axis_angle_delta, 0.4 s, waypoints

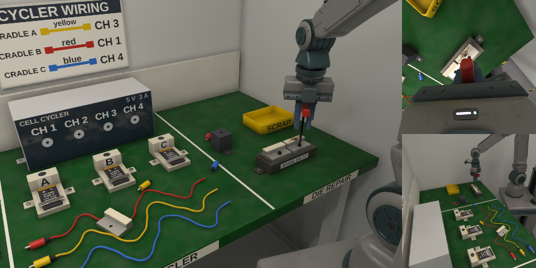R 418 -1 104, 1 0 -100, -41 -91 0, 17. Camera -254 433 489, 85 -21 -47, -25 -97 -2

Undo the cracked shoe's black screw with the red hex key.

position: -0.2 -0.1 -0.1; rotation: -0.01 0.00 1.00 50.6; gripper: 0.0
